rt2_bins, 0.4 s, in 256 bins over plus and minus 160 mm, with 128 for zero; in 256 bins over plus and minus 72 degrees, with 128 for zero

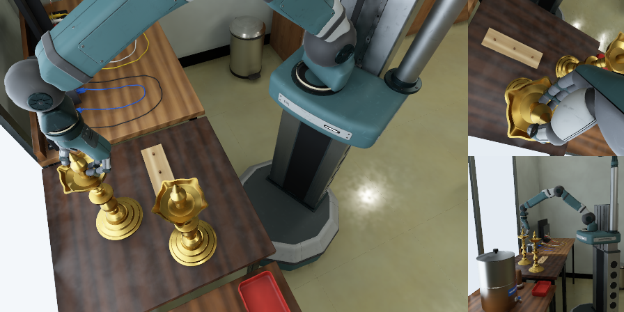R 606 -256 298, 42 -44 -80, -55 58 -61, 34, tips 15 23 124, 21 72 125, 4 72 125. Base. Camera 670 218 855, -43 -35 -83, -64 77 1

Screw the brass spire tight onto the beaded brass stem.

0 128 128 128 128 128 140 225 128 133 127 128 124 127 128 125 127 128 128 128
